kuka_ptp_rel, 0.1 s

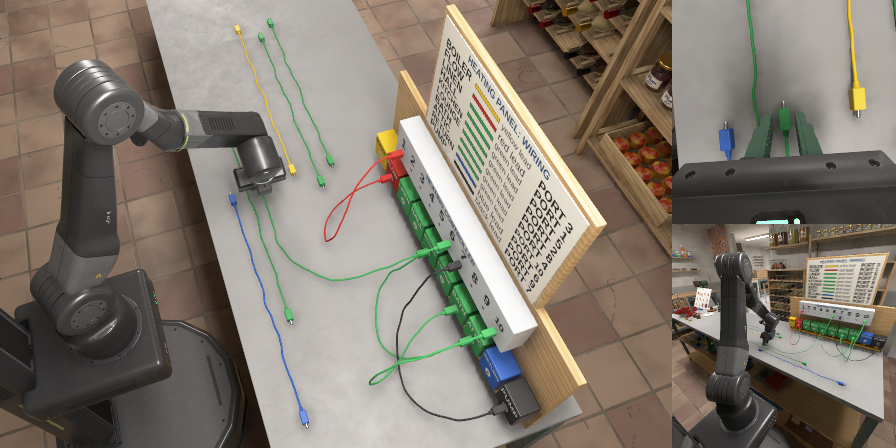R joints -23 36 93 32 45 -88, 486 211 20, 1 41 -91, 100 -2 0, 26. Torso joints 409. Base. Camera 377 -622 1178, 18 49 -85, 94 -35 0

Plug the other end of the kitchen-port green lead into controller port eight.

PTP_REL {A1 0.05, A2 0.05, A3 -0.06, A4 -0.01, A5 0.07, A6 0.01}
GRIP(0.0)
